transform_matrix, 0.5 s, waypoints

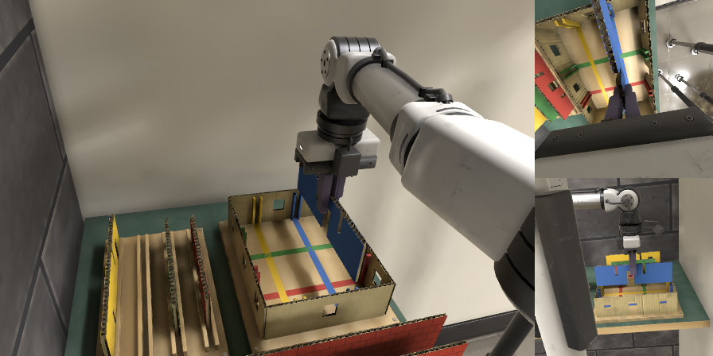R 580 -20 142, -1 2 -100, -89 -45 0, 6. Base. Camera 595 505 521, 13 -83 -55, -98 -20 6
matrix: 0.451 -0.892 -0.009 0.580 -0.892 -0.451 0.022 -0.020 -0.024 -0.002 -1.000 0.142; gripper: 0.006
base: 0.000 0.000 0.000

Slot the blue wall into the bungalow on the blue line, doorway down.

matrix: 0.455 -0.890 -0.011 0.580 -0.890 -0.455 0.022 -0.020 -0.025 0.000 -1.000 0.135; gripper: 0.000
